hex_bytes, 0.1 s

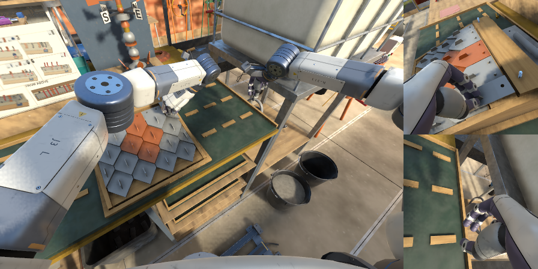R 221 418 583, 0 100 0, -3 0 100, 20, tips 15 29 124, 24 64 125, 6 64 125, -10 40 66, -22 39 59. L -124 433 507, -24 93 26, 82 5 57, 0, tips 16 -40 124, 24 -53 125, 7 -54 125, -10 -43 56, -22 -42 51. Base. Camera 560, 0 76 65, 100 0 0

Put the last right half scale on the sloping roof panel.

800800800800800800CA38008008008008008008008008008008008008008008007EC80D82D7F07E57FAFFC800800800800800800800800800800800800800800800800800800
